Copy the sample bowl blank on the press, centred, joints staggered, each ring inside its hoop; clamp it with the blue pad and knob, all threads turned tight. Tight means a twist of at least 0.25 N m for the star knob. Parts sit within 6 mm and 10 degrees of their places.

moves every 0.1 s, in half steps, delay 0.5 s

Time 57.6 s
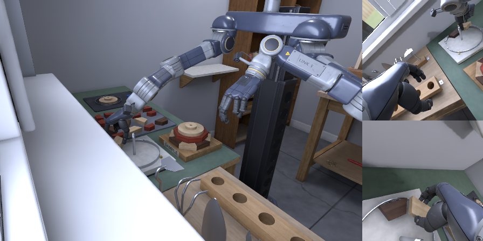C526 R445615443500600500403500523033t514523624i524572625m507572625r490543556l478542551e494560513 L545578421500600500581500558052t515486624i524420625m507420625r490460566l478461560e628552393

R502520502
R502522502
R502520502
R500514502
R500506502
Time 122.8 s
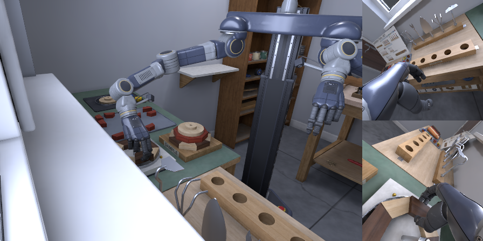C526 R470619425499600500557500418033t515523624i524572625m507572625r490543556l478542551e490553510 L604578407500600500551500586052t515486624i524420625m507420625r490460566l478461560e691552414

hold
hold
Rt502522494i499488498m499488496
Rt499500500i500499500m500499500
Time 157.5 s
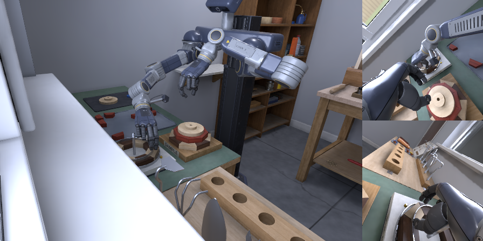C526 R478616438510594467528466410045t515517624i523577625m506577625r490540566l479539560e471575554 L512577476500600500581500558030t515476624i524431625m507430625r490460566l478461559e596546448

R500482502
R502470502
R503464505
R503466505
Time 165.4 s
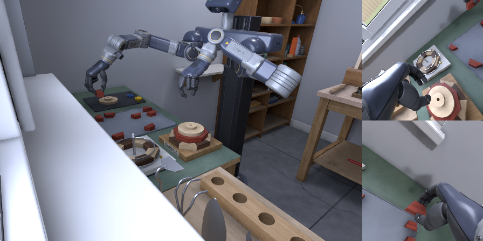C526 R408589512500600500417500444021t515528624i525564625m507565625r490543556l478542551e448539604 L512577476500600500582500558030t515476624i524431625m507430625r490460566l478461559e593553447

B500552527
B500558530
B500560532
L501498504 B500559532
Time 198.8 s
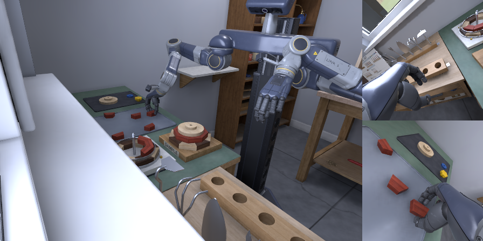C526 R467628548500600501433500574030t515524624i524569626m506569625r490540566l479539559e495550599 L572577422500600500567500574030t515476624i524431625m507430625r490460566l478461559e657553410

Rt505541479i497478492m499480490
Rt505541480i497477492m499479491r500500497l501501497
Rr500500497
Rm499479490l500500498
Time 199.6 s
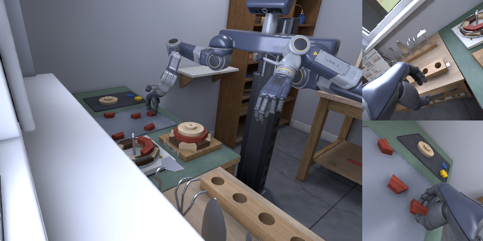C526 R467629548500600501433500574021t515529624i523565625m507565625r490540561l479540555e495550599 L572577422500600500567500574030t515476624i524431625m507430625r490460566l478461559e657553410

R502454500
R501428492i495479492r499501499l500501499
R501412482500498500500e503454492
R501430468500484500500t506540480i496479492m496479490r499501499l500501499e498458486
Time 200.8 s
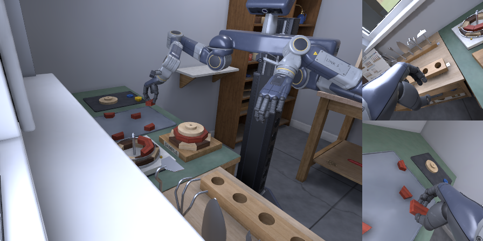C526 R467608533500600501413500550021t515529624i524565625m507565625r490542556l478542551e494538595 L572577422500600500567500574030t515476624i524431625m507430625r490460566l478461559e657553410

R498486407498442502500
R498484407498442500500
R500484407498444500500e482504459
R500486407498444500500e482504457
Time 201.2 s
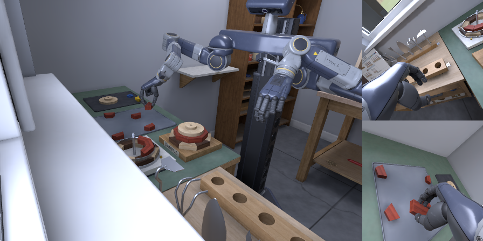C526 R467605512500600501400500509021t515529624i524565625m507565625r490543556l478542551e489542587 L572577422500600500567500574030t515476624i524431625m507430625r490460566l478461559e657553410

R498486409498442500500e484508459
R498486409498442500500e483512451
R498484407498442502500e482518445
R498486407498442502500e483522439
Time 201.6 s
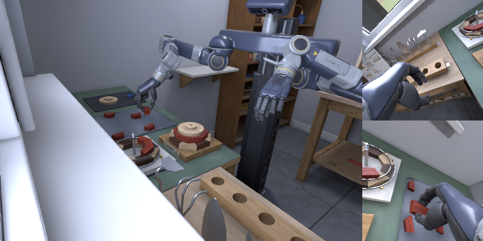C526 R466602491500600501406500466021t515529624i524565625m507565625r490543556l478542551e484543579 L572577422500600500567500574030t515476624i524431625m507430625r490460566l478461559e657553410

R498486409498444500500e485522435
R498486407498444500500e488524429
R498484407498442500500
R499484409500442500500
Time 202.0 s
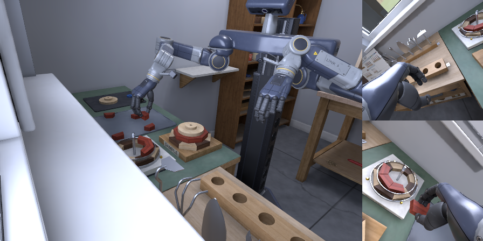C526 R465599470500600501430500429021t515529624i524565625m507565625r490543556l478542551e481545569 L572577422500600500567500574030t515476624i524431625m507430625r490460566l478461559e657553410

R499486411500442500500
R498490421498444502500
R498494435498448502500
R498508445500462502500e523506416
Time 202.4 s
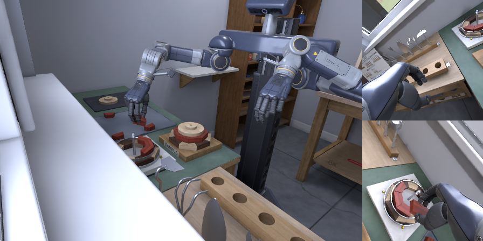C526 R465596450500600500467500406021t515529624i524565625m507565625r490543556l478542551e478551553 L572577422500600500567500574030t515476624i524431625m507430625r490460566l478461559e657554410

R501524454500476502500
R500544472498488502500
R500558488
R498556500
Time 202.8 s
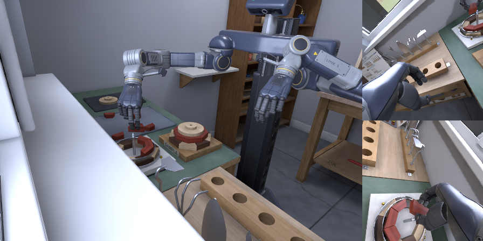C526 R464594432500600500508500400021t515529624i524565625m507565625r490543556l478542551e481556531 L572577422500600500567500574030t515476624i524431625m507430625r490460566l478461559e657553410

R500546502500500500500
R502526502
hold
hold
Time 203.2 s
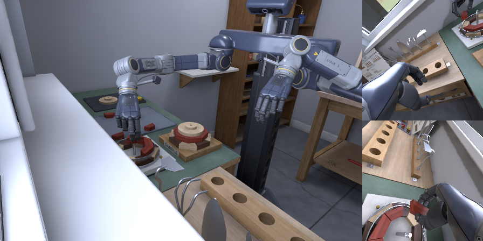C526 R465603424500600500519500402021t515529624i524565625m507565625r490543556l478542551e484560521 L572577422500600500567500574030t515476624i524431625m507430625r490460566l478461559e657553410

hold
hold
hold
R501498504
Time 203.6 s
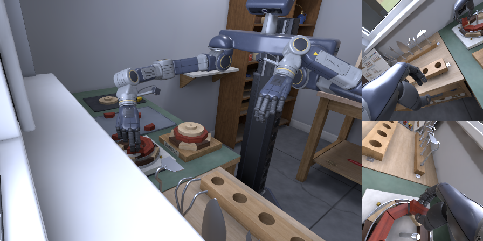C526 R464610424500600500520500402021t515529624i524565625m507565625r490543556l478542551e485564521 L572577422500600500567500574030t515476624i524431625m507430625r490460566l478461559e657553410

hold
Rt507540479
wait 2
R499498504
R497500504500502500500
R495500505
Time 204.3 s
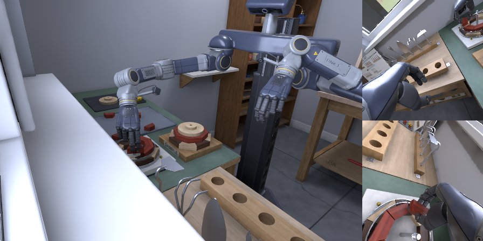C526 R464610425500600500520500402021t515529624i524565625m507565625r490543556l478542551e485564521 L572577422500600500567500574030t515476624i524431625m507430625r490460566l478461559e657553410

R497502506
R499510504
R502520502
R502522502
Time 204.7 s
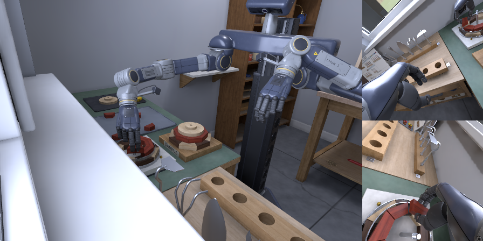C526 R464610425500600500519500402021t517529624i524565625m507565625r490543556l478542551e485564521 L572577422500600500567500574030t515476624i524431625m507430625r490460566l478461559e657553410

R502520502e502504498
R502514502
R500506502
R504502501500496500500
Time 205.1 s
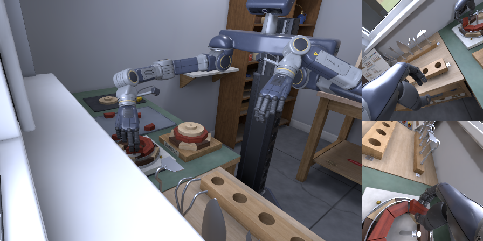C526 R463611425500600500519500402021t517529624i524565625m507565625r490543556l478542551e485565522 L572577422500600500567500574030t515476624i524431625m507430625r490460566l478461559e657553410

R506500499500494500500t503532487i497483494m499484493
Rt501511497i499494499m499494498
R502498500500498500500t500499500i500501500m500501500
Rt500498500i501502500m500502500
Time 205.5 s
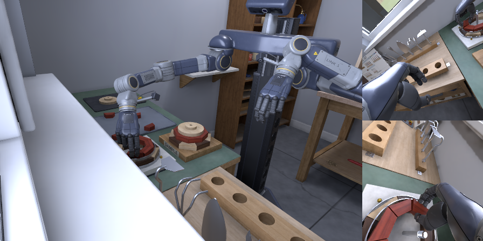C526 R463616425500600500519500402021t517529624i524565625m507565625r490543556l478542551e485566522 L572577422500600500567500574030t515476624i524431625m507430625r490460566l478461559e657553410

R502498502t500498500i500503500m500503500
Rt500497500i500504500m500504500
Rt499496500i500504500m500504500r500500503l501498502
Rt499498500i500501500m500502500r500499504l501497503
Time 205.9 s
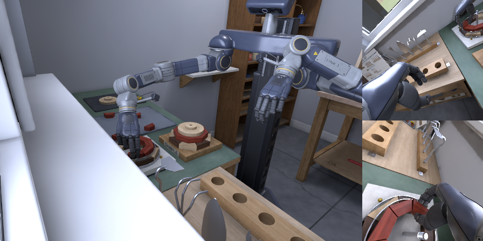C526 R464616425500600500521500402023t517528624i524566626m506565625r490543556l478542551e485566521 L572577422500600500567500574030t515476624i524431625m507430625r490460566l478461559e657553410

Rt499499500r500498507l500499504
Rr500499504l500499503
Rr500500504
Rr500500502l500500502
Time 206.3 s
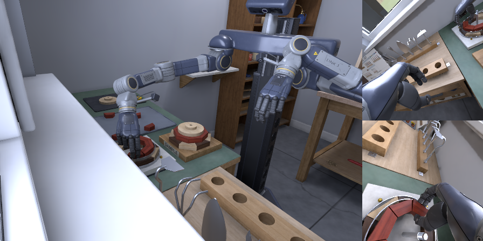C526 R464616425500600500522500402030t517524624i524570626m507569625r490543556l478542551e485566520 L572577422500600500567500574030t515476624i524431625m507430625r490460566l478461559e657553410

Rr500500502
R502496502r500500502l501500502
R502478502l501500502
R502454502r500499501
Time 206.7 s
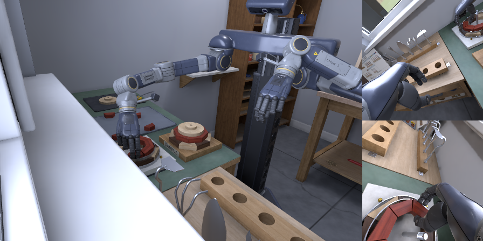C526 R464616425500600500522500402033t516523624i524570626m507571625r490541563l478539556e485566520 L572577422500600500567500574030t515476624i524431625m507430625r490460566l478461559e657553410

R501424504r500499501l500500502
R502408512498498500500t499498501i500503500m500503500
R506424543500490500500e485466532
R507456578500482500500t499498500e476484565
R504488598500476500500
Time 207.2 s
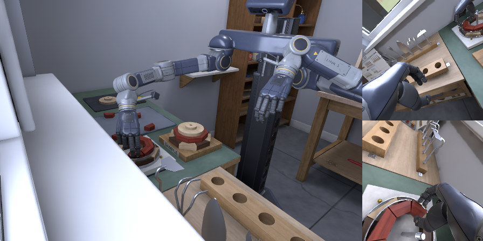C526 R464611425500600500522500402033t516523624i524570626m507571625r490541565l479539558e485564521 L572577422500600500567500574030t515476624i524431625m507430625r490460566l478461559e657553410

R504510606500474500500
R506520608500474498500
R508522608500474498500e492526578
R508522606500472498500e499524575
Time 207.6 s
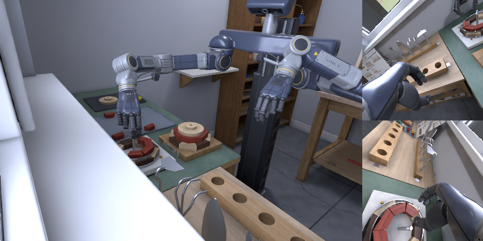C526 R465596433499600500529500404037t515521625i524573626m507573625r490540566l479539560e481557529 L572577422500600500567500574030t515476624i524431625m507430625r490460566l478461559e657553410

R508522608500472498500e503524571
R508520608500474498500e508522570
R506520606502474500500e512520567
R508522606502472500500e517520565
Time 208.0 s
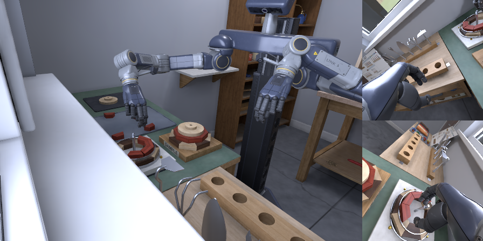C526 R465599456499600499546500411038t515520624i524573626m507573625r490540566l479539560e478563548 L572577422500600500567500574030t515476624i524431625m507430625r490460566l478461559e657553410

R507522604500472498500e519520562
R506524596500474498500e519518551
R506530582502476498500e518518541
R506544555502486498500e516524527
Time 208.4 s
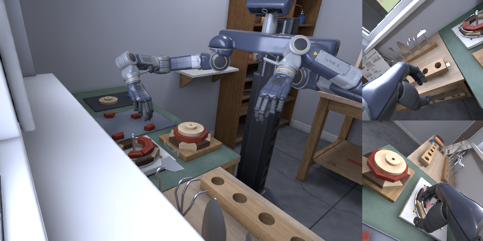C526 R466604479499600500563500422038t515520624i524573626m507573625r490540566l479539560e480568565 L572577422500600500567500574030t515476624i524431625m507430625r490460566l478461559e657553410

R503556531e515528518
R502556514500498500500e511526508
R501544504
R502524500
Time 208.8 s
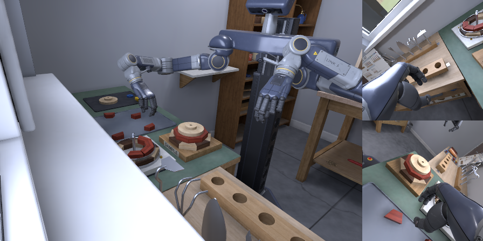C526 R467609500500600500577500436038t515520624i524573626m507573625r490540566l479539560e484572577 L572577422500600500567500574030t515476624i524431625m507430625r490460566l478461559e657553410

hold
hold
R502498500
hold
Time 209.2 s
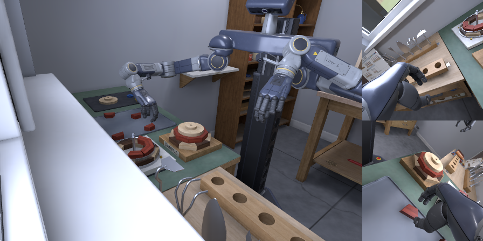C526 R468620504500600500578500438038t515520624i524573626m507573625r490540566l479539560e487578579 L572577422500600500567500574030t515476624i524431625m507430625r490460566l478461559e657553410

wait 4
R502512498
R502526498
R502530500
R502528500
R504516501
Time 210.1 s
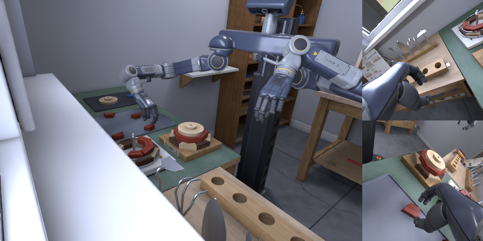C526 R468622504500600500578500438038t515520624i524573626m507573625r490540566l479539560e487578579 L572577422500600500567500574030t515476624i524431625m507430625r490460566l478461559e657553410

hold
hold
Rt500505500i500494500m500495500
R500500500t500513500i500486500m500488500
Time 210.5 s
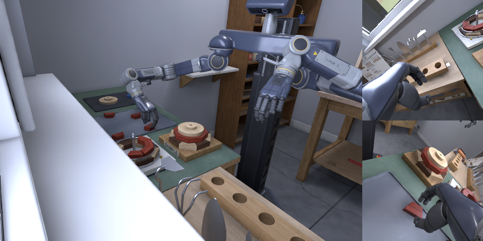C526 R468627503500600500579500438038t515520624i524573626m507573625r490540566l479539560e488582579 L572577422500600500567500574030t515476624i524431625m507430625r490460566l478461559e657553410

Rm500487500
R502500500t500510500i500492500m500494500
Rt501509498i499494498m499496498l500500499
R502502502t503526490i497487495m499490494r500500497l500500498
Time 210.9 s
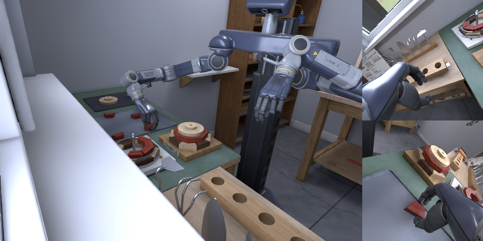C526 R468628503500600500578500438036t515521624i524572626m507573626r490540566l479539560e488582579 L572577422500600500567500574030t515476624i524431625m507430625r490460566l478461559e657553410

Rt505539482i496480492m499483491l501500497
Rt505537484i497481492m499484492r500500497
Rt506541481i497478491m499481491r500500497l501501497
Rt506542479i496477490m499480490r500500497
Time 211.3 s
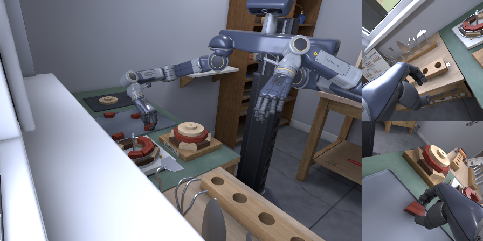C526 R468628503500600500578500438024t514526626i525564627m507565626r490540566l478539560e488582579 L572577422500600500567500574030t515476624i524431625m507430625r490460566l478461559e657553410

Rr500500497l501500498
R502496500t506540481i496478491m498481491r500500497l500500498
R502480500t506539481l500500498
R501462496500502500500e492476501
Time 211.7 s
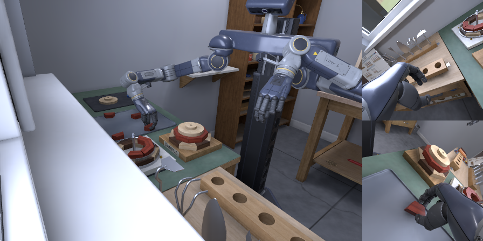C526 R468629503500600500578500438021t514528624i525564626m507565625r490540563l479539556e488582579 L572577422500600500567500574030t515476624i524431625m507430625r490460566l478461559e657553410

R495450477500508500500t506538482i499479491m498482491r500501498l500501498
R489446452500514500500t505537483i499479492m498482492
R484454431500520500500
R482466416500524500500i496480492r499501499l500501499
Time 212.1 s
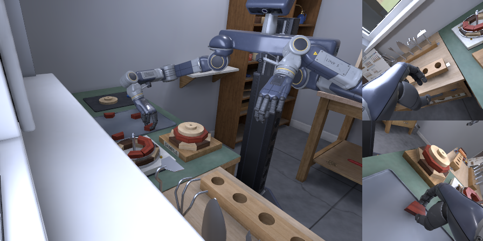C526 R468627503500600500578500438021t514528624i522564626m507565625r490540559l479540554e488582579 L572577422500600500567500574030t515476624i524431625m507430625r490460566l478461559e657553410

R479470410500526502500e477474438
R479468410500526502500e479470436
R479468410500526500500t506538483r500502499e484470433
R479468410498526500500t506539482i498479492
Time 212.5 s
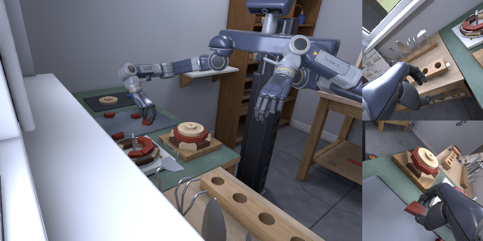C526 R466617494500600500572500431021t514528624i525564626m507565625r490541557l478541552e484576573 L572577422500600500567500574030t515476624i524431625m507430625r490460566l478461559e657553410

R479470410498526502500
R481472412500524502500
R481482422500522502500
R485498437498518502500
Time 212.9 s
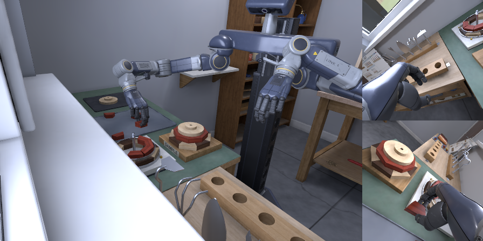C526 R461610474501600501557500418021t514528624i523564626m506565625r490542556l478542551e480570559 L572577422500600500567500574030t515476624i524431625m507430625r490460566l478461559e657553410

R491518466498512502500e502500470
R497530491500504502500
R500520502
R502506502t506538483
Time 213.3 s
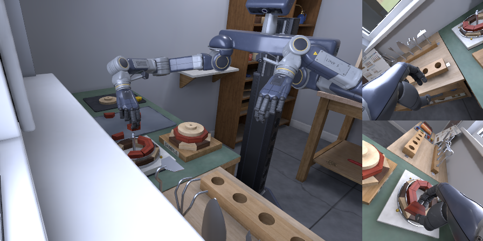C526 R456605454501600501542500409021t514528624i524564626m506565625r490543556l478542551e479565543 L572577422500600500567500574030t515476624i524431625m507430625r490460566l478461559e657553410

hold
hold
hold
hold
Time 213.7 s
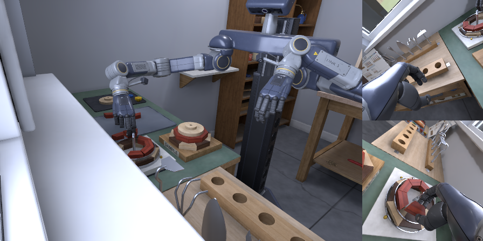C526 R455609450500600500537500407021t514528624i524564626m506565625r490543556l478542551e480566539 L572577422500600500567500574030t515476624i524431625m507430625r490460566l478461559e657553410

hold
R501498504
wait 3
R502502502500506500500
R500504502500510500500
R500512502
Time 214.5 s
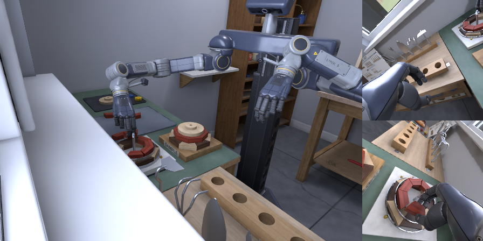C526 R455609450500600500537500407021t514528624i524564626m506565625r490543556l478542551e480566540 L572577422500600500567500574030t515476624i524431625m507430625r490460566l478461559e657553410

R502520500
R502522500
R502520500
R502514502
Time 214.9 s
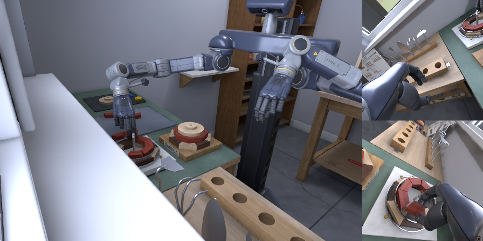C526 R455610450500600500534500406021t514528624i524564626m506565625r490543556l478542551e480567541 L572577422500600500567500574030t515476624i524431625m507430625r490460566l478461559e657553410

R502506502500502500500
R505500507500510500500
R509500509498516500500t504530489i498484495m499487495
R507500507498512500500t501510497i499495498m500495498
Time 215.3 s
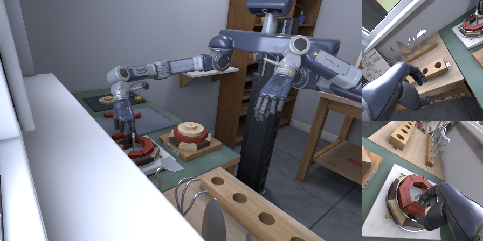C526 R455615450500600500533500406021t514528624i524564626m506565625r490543556l478542551e480569541 L572577422500600500567500574030t515476624i524431625m507430625r490460566l478461559e657553410

Rt500499500i500501500m500501500
Rt500498500i500502500m500502500
Rt500497500i500503500m500503500
Rt500497500i500504500m500504500
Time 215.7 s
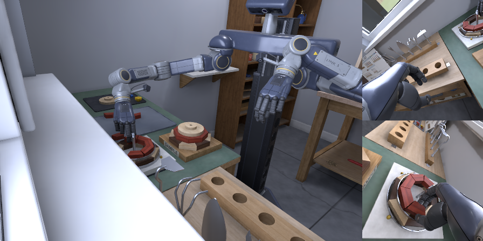C526 R456616451500600500527500404022t514528624i524564626m506565625r490543556l478542551e480571544 L572577422500600500567500574030t515476624i524431625m507430625r490460566l478461559e657553410

Rt501496500i500505500m500505500r500498504l501498502
Rt501498500i500503500m500502500r500499504l501498505
R500498502t501500500r500498507l500499504
Rl500499503
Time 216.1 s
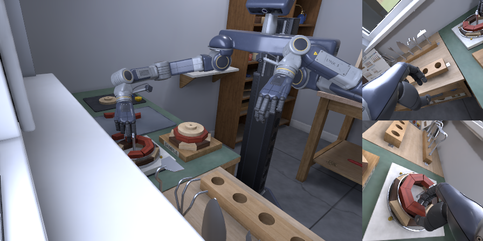C526 R456616451500600500525500403027t514525624i524567626m506567626r490543556l478542551e480571545 L572577422500600500567500574030t515476624i524431625m507430625r490460566l478461559e657553410

Rt500501500r500500503
Rt500501500r500500502l500500502
Rr500500502l500500502
R502496502r500500502
